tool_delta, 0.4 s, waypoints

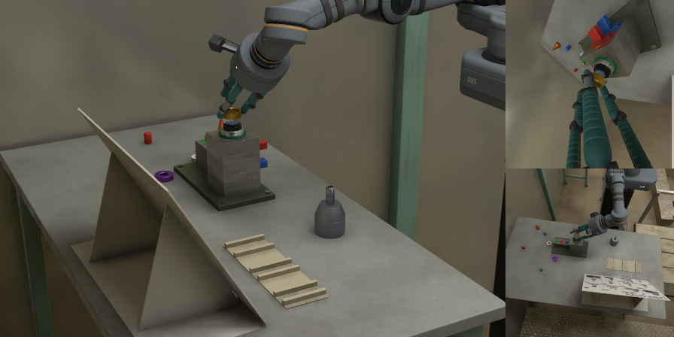R -55 524 1643, -36 68 64, 34 73 -59, 44. Camera 719, -1 38 93, 100 2 0

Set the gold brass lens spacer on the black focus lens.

R500510510500500500460
